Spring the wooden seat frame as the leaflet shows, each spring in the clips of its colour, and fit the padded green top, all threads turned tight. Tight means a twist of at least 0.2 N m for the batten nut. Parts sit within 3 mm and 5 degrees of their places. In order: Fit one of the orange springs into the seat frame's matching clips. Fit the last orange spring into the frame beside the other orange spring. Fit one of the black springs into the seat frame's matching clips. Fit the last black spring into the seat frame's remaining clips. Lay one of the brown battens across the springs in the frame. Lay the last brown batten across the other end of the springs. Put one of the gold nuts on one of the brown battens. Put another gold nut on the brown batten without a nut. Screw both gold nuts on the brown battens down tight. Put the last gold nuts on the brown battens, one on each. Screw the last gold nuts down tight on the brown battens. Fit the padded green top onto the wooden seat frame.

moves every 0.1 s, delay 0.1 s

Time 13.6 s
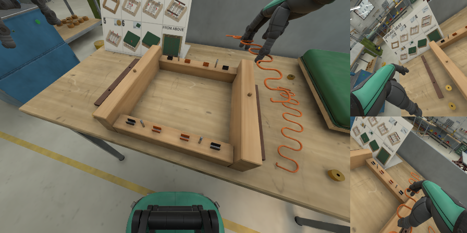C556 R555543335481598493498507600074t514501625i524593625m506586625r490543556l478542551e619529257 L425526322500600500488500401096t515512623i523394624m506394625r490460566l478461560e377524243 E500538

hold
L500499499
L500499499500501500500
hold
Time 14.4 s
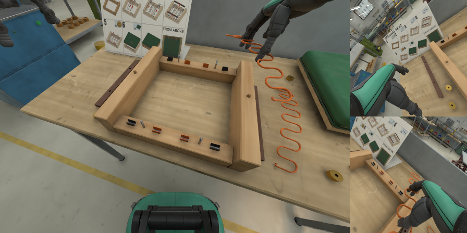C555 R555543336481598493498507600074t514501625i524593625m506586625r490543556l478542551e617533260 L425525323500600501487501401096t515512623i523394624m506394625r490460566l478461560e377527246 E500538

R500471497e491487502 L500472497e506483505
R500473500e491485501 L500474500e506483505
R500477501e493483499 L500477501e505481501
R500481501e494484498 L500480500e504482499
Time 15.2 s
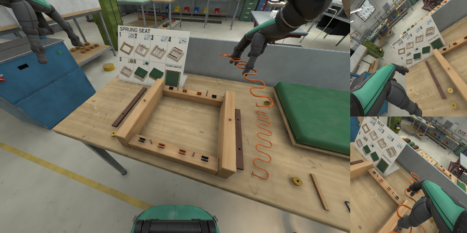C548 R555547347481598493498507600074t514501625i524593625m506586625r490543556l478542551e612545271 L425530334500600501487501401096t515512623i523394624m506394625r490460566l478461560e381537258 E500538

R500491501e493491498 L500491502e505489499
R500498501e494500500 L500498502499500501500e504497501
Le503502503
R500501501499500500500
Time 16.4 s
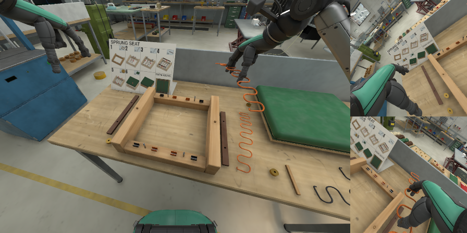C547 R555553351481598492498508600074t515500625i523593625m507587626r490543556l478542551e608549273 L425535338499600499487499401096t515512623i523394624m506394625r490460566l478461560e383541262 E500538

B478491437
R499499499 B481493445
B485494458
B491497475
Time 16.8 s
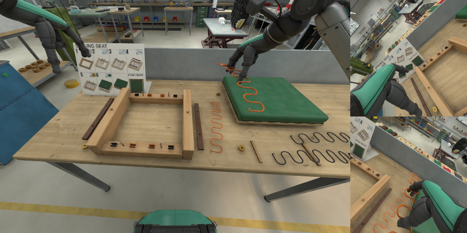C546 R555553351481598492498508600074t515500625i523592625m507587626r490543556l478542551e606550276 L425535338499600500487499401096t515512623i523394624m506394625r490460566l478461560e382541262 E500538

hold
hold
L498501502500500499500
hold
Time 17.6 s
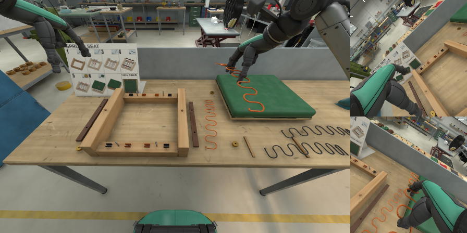C546 R555552351481598492498508600074t515500625i523592625m507587626r490543556l478542551e608550274 L425535338500600500487500401096t515512623i523394624m506394625r490460566l478461560e383541262 E500538

R490504500
R479508500
R467512500
R458515500
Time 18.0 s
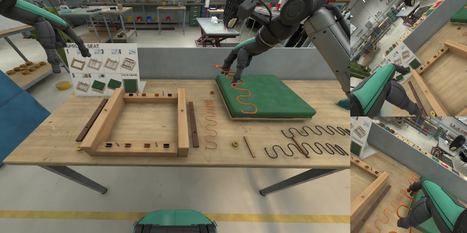C546 R550555351481598492498508600074t515500625i523592625m507587626r490543556l478542551e607551275 L425535338500600500487500401096t515512623i523394624m506394625r490460566l478461560e383541262 E500538

R452518499
R449519499
R448518500
R447518500
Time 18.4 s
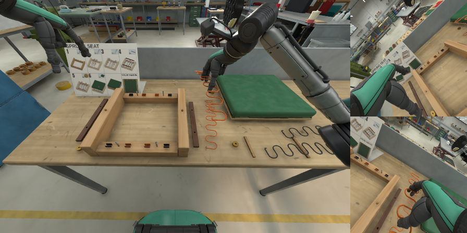C546 R526564351481598492498508600074t515500625i523592625m507587626r490543556l478542551e594555283 L425535338500600500487500401096t515512623i523394624m506394625r490460566l478461560e383541262 E500538

R447518500500501500500e469505516
R447519499e468504515
R448519500e466505513
R448519500t500517501i500484501m499498500e464506511
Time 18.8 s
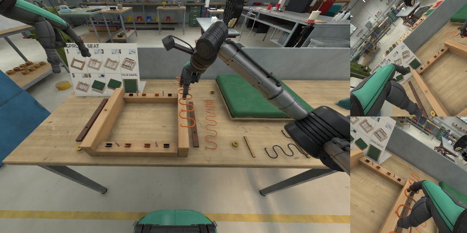C547 R507571351482598491499508600074t515500625i523592625m507587626r490543556l478542551e584557288 L425535338500600500487500401096t515512623i523394624m506394625r490460566l478461560e383541262 E500538

R448519500e463504509
R449521499
R453521500
R458521500
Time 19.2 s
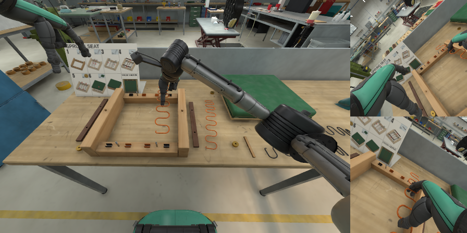C546 R485580351482598491499509600074t513500625i524592625m506587626r490543556l478542551e568559293 L425535338500600500487500401096t515512623i523394624m506394625r490460566l478461560e383541262 E500538

R469520500
R479518500
R490511499t503517501
hold
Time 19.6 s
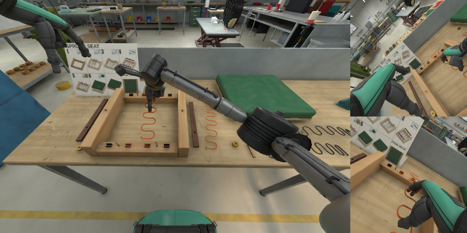C546 R472589351482598491499508600074t513500625i524592625m506587626r490543556l478542551e556561293 L425535338500600500487500401096t515512623i523394624m506394625r490460566l478461560e383541262 E500538

R501499500
hold
hold
hold
R501503499501502498500
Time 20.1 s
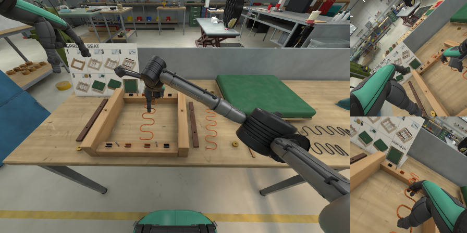C546 R473589352481598492499508600074t514500625i524592625m506586626r490543556l478542551e556561293 L425535338500600500487500401096t515512623i523394624m506394625r490460566l478461560e383542262 E500538

R501508499502503495500
R500512499502503493500
R500514499502503492500
R500515499
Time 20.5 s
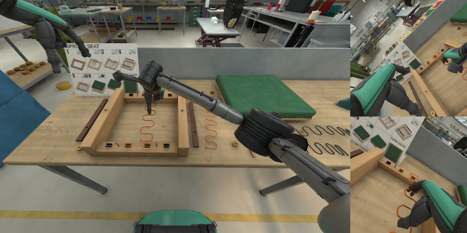C546 R473592351487599494503506600074t514500625i524592625m506586626r490543556l478542551e554561293 L425535338500600500487500401096t515512623i523394624m506394625r490460566l478461560e383542262 E500538

R500514499
R501512500
R500510500e501501500
R500506500
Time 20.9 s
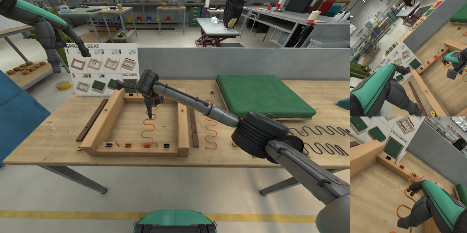C546 R473598351491600495505505600074t515500625i524592625m506586626r490543556l478542551e553563292 L425535338500600500487500401096t515512623i523394624m506394625r490460566l478461560e383541262 E500538

hold
hold
hold
Rt501509501i499492501m500499500 Lt500499500i500504501m500501500
Rt499500500i500500501m500499500 Lt500493502i500506502m500503501r500500499l501500499
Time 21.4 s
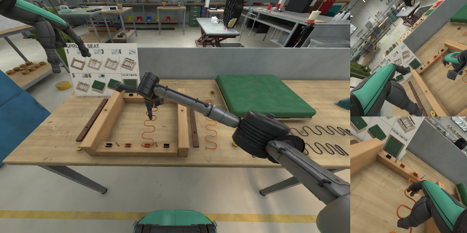C546 R473600351491600496505505600075t514499625i524592625m506586626r490543556l478542551e553563292 L425535338500600500487500401096t515512623i523395625m506394625r490460566l478461560e383541262 E500538

Rt500499500i500501500m500501500 Lt500498501i501502501m500502500r499500500
Rt500499500i500501500m500502500 Lt500498501m500502500r499500500
Rt500499501i500501500m500503500 Lt500501500r500500501
Rt500498500i500502500m500504500
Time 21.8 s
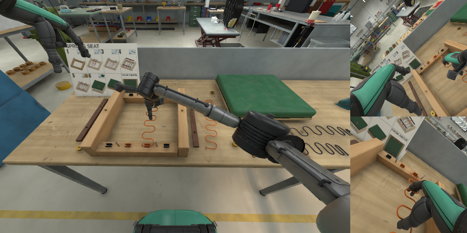C546 R473600351491600495505505600080t514496625i524595625m506588626r490543556l478542551e553563292 L425535338500600500487500401096t515509624i524397625m506397625r490460566l479461559e383541262 E500538

Rt501492499i500505501m500513500r500500503l501498502
Rt502491497i499505500m500514499r500499504l500499503
Rt501493498i500505499r500498507l501498506
Rt501500500
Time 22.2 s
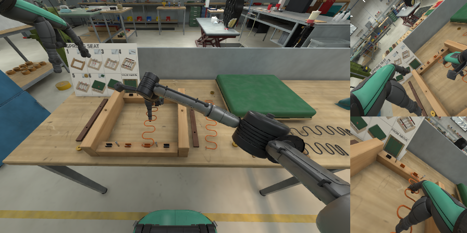C546 R473600351491600495505505600096t515487623i523602626m506599626r490541560l478540554e553563292 L425535338500600500487500401096t515509624i524397625m506397625r490460566l479461559e383541262 E500538

R500498500t500502501i500502499m500505499r500501503l500500503 L503501500
R500493500t500503501m500506499r500500502l500500502 L508504501
R501490500m500506499r500500502 L514507502
R501489500m500502500r500499503 L518508502
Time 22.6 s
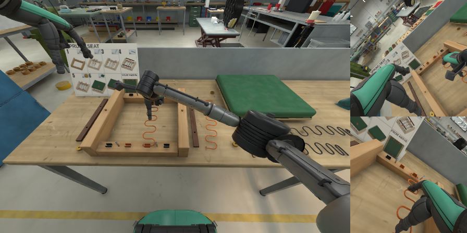C546 R473598351491600495505505600096t515490624i523600626m506604625r490541564l478540558e553562292 L427536339500600500487500401096t515509624i524397625m506397625r490460566l479461559e384542263 E500538

R503485501m500499500r500499501l501500501 L522510502
R506479500500501500500i501503499r500499501 L526512503
R518479498500503499500 L529513504
R534485496500506499500m500499500 L531514504
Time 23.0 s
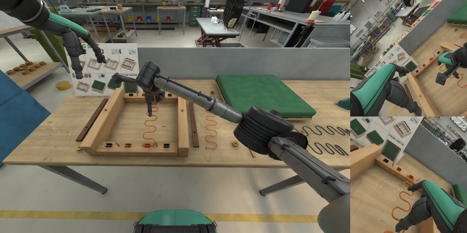C546 R475591351491600496506505600095t515491624i524599626m506604625r490540566l479539559e554560293 L437541340500600500487500401096t515509624i524397625m506397625r490460566l479461559e386544266 E500538

R548491494500508500500e538502497 L533515504
R554494493499509500500 L533515504
R556495492499510499500 L533514503
R555497492499511499500 L532514503
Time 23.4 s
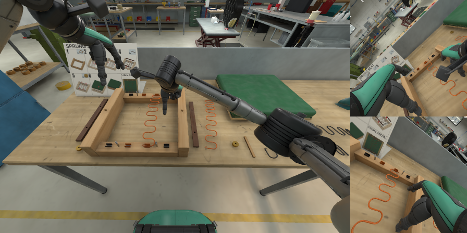C546 R495587349491600497517505598095t515491624i524599626m506603625r490540566l479539559e568561292 L451547342499600500487499401096t515509624i524397625m506397625r490460566l479461559e392547272 E500538

R555498492500512499500 L532515504
R555498492499512499500e539500485 L532515504499501500500
R556498492499512499500e538497483 L532515504
R556499493499512499500e536497481 L532514504
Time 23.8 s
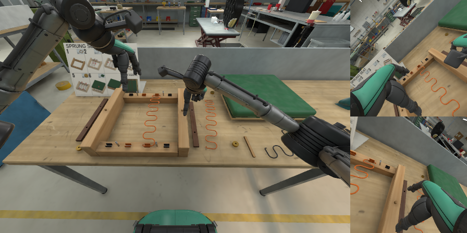C547 R518586346492600498534505594095t515491624i524599626m506603625r490540566l479539559e584562286 L465553343499600498487498401096t515509624i524397625m506397625r490460566l479461559e399550279 E500538

R555499493499513499500 L533514504
R555499492499513499500 L533514504
R555499492500513499500 L532514504
R555499492499513499500 L532514504500500499500e519502510
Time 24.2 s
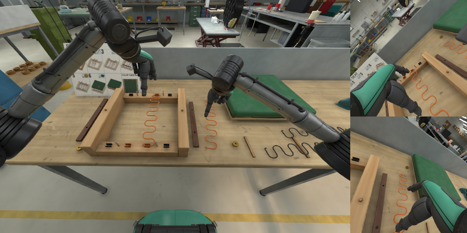C546 R542585343492600499551505586095t515491624i524599626m506603625r490540566l479539559e599561277 L478560345499600498487498401096t515509624i524397625m506397625r490460566l479461559e408552284 E500538

R555499492499513499500 L532515503
R555499493499514499500 L532515504
R554501493499514499500e525487474 L533515504
R554501493499514499500 L533515504500500500500
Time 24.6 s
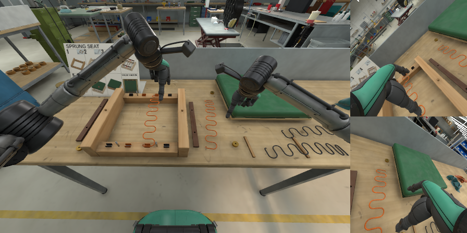C546 R565585340493600500567505574095t515491624i524599626m506603625r490540566l479539559e611559266 L492566347500600498486498401096t515509624i524397625m506397625r490460566l479461559e417553289 E500538

R555500492500514499500 L532515504
R555500492500514499500 L532515504
R554501492499513499500 L532514503
R554501493499513499500 L532515503
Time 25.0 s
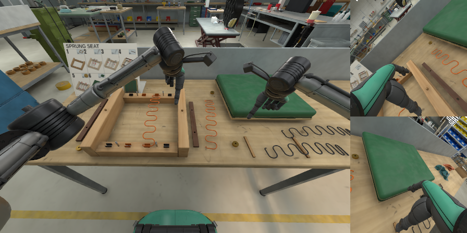C546 R591586336494600501582505557095t515491624i524599626m506603625r490540566l479539559e622551252 L508573349499600498487498401096t515509624i524397625m506397625r490460566l479461559e431555293 E500538

R555501493499513499500 L531516504
R555502493499514499500 L532515504
R554503492499513499500 L532515504e526498502
R554502492500513499500 L532515504499501500500
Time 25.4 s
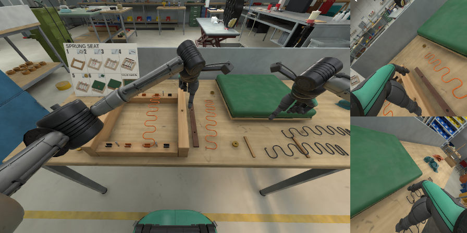C546 R612586333495600500591505542095t515491624i524599626m506603625r490540566l479539559e625547245 L520579350499600498487498401096t515509624i524397625m506397625r490460566l479461559e439556294 E500538

R555502492500513499500 L531516504
R555503493499512499500 L531517503500500499500
R555504493499512499500 L530517503e526497499
R554505493500512499500 L529516504e524489501
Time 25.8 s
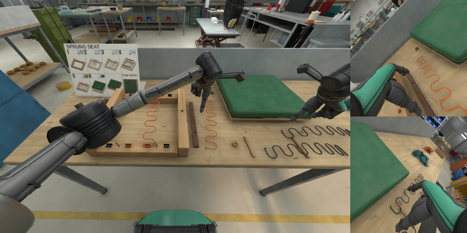C546 R638588330495600500597504523095t515491624i524599626m506603625r490540566l479539559e627542239 L535588352500600496486496401096t515509624i524397625m506397625r490460566l479461559e454555294 E500538

R554505493500511499500 L526515503e521485501
R554506492499510499500 L522513502e519487500
R551508493500510499500 L516512502e515491499
R548510494500509499500 L511512502e512496498
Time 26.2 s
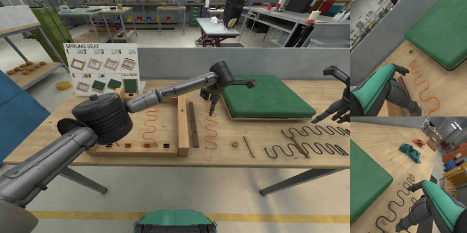C546 R658590327496600500599504509095t515491624i524599626m506603625r490540566l479539559e627542239 L543593353500600497486497401096t515509624i524397625m506397625r490460567l479461559e461551294 E500538

R539511495500507499500 L507509501e507498498
R527514497500505499500
R516512498500504499500
R506506499
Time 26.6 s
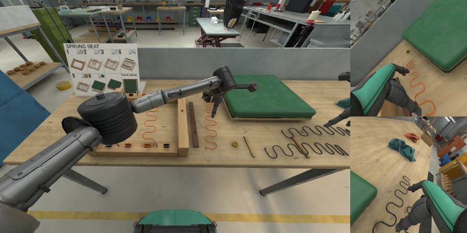C546 R674597325496600500600504499095t515491624i524599626m506603625r490540566l479539559e626546243 L546596354500600497486497401096t515509624i524397625m506397625r490460567l479461559e464549293 E500538

hold
hold
hold
L502507498500502500500e501499501
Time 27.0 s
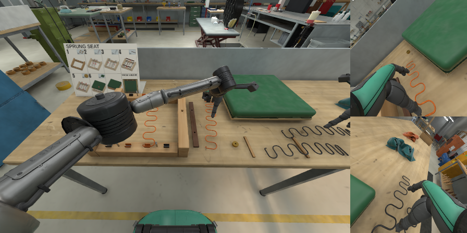C546 R674597325496600500600504498095t515491624i524599626m506603625r490540566l479539559e626546243 L546596354500600497486497401096t515509624i524397625m506397625r490460567l479461559e464550293 E500538

L504515497499503501500e502498500
L504520498e504502498
L502520499500501500500e502507498
L500516499e500507498
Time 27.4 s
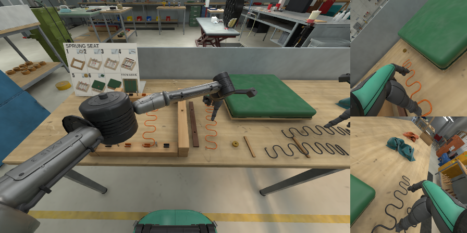C547 R674597325497600500600503498095t515491624i524599626m506603625r490540566l479539559e626546243 L547603353499600496483496401096t515509624i524397625m506397625r490460567l479461559e465550293 E500538

L500512499
L500509499
L500509499
L500506500
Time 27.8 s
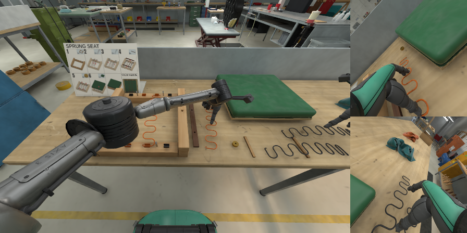C546 R674597325497600500600503498095t515491624i524599626m506603625r490540566l479539559e626546243 L547607353499600497483497401096t515510624i524397625m506397625r490460567l479461559e466552292 E500538

hold
Lt500498501
hold
Lt501497501
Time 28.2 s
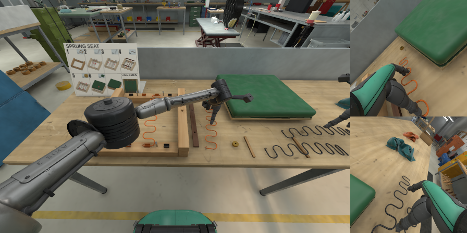C546 R674597325497600500600503498095t515491624i524599626m506603625r490540566l479539559e626546243 L547607353499600495483495402096t514511623i524397625m506397625r490460567l479461559e467552292 E500538

L499504499t501498501
L499501499t501492502i499502500m500503500r500500499
L499499500t501484504i499506502m500508501r500500497l500500498
L500499501t500478504i499510502m500511500
L501499501t500504499i500499500m500499500r500500501l500500501
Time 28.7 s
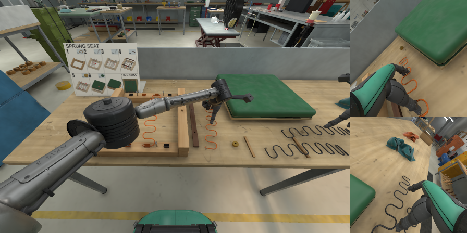C547 R674597325497600500600504498095t515491624i524599626m506603625r490540566l479539559e626546243 L547607353499600496483496402085t515501626i523401626m506402626r490460565l479461558e466552292 E500538

L501501501t500509498i501497499r500500502
L500503500t499509497m501495499
L500504500501500500500t500504498i500499499m501498499
Lt500501500i500497499
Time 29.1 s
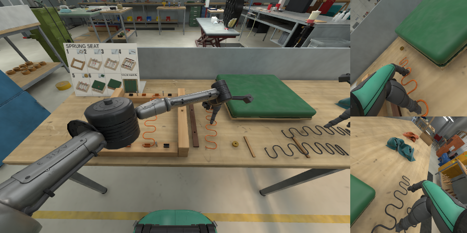C546 R674597325497600500600503498095t515491624i524599626m506603625r490540566l479539559e626546243 L547608354499600497483496402093t515508624i524401626m506399626r490460566l479461560e466552292 E500538

L500501500t500499500i500495498m500501500
Li500496498
Li500497499
hold
Lt500494501i500499499m500505501
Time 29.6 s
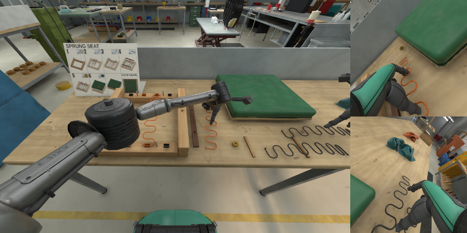C546 R674597325497600500600503498095t515491624i524599626m506603625r490540566l479539559e626546243 L547609354499600497483497401092t515507624i523402627m507399625r490460566l479461560e466553292 E500538

Lt500488501i500504499m500511501
Lt500486501i500506499m500512500
Lt500499500i501494498m500506500
Lt500495501i500497500m500499499r500500499l500500499
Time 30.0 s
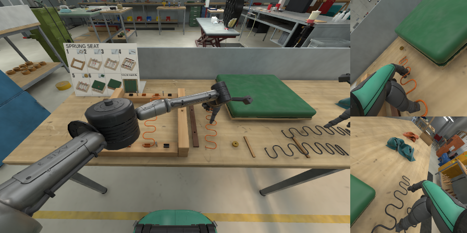C547 R674597325497600500600503498095t515491624i524599626m506603625r490540566l479539559e626546243 L547609354499600497483497401080t515501624i523404626m507408626r490460566l479461560e466553292 E500538

Lt500486502i500503502m500502500r500500497l500500497
Lt501477501i499509503m500507500l501500497
Lt501481500m499510499r500500497
L499497500t501481499i499511502m499512499r500500497l501499497
